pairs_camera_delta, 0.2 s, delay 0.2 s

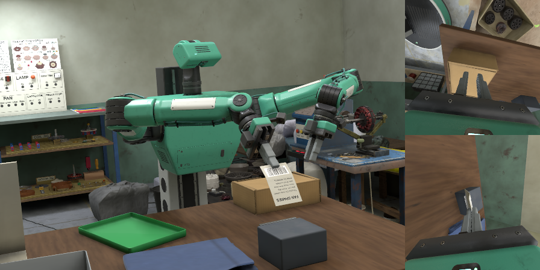R 182 77 1367, 34 72 -61, 19 -69 -70, 0. L 352 71 1739, -32 95 -3, 40 10 -91, 20. Base. Camera 472, -6 -99 -14

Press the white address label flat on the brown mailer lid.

R: position x=+2 y=-6 z=+106 rotation rx=-4.0 ry=+0.4 rz=-1.8 | L: position x=+0 y=+0 z=+0 | base forward=+0 left=+0 turn_left=+0.0
